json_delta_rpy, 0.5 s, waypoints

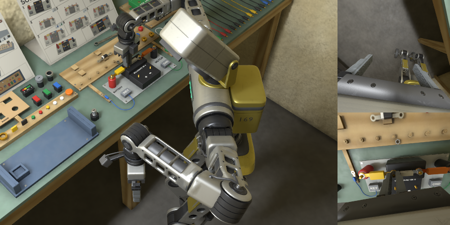R 331 -368 939, 0 0 -100, -60 -80 0, 12. L 293 312 1115, 0 0 -100, 0 -100 0, 110. Base. Camera 277 1031 2279, -6 -64 -76, -100 5 4

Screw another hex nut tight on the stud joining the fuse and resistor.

{"right": {"position": {"x": 0.1, "y": -0.1, "z": -0.1}, "rotation": {"roll": 0.0, "pitch": 0.0, "yaw": 0.2}, "grip": 0.25}, "left": {"position": {"x": -0.3, "y": 0.4, "z": 0.2}}, "base": {"forward": -0.5, "left": 0.0, "turn_left": 0.0}}
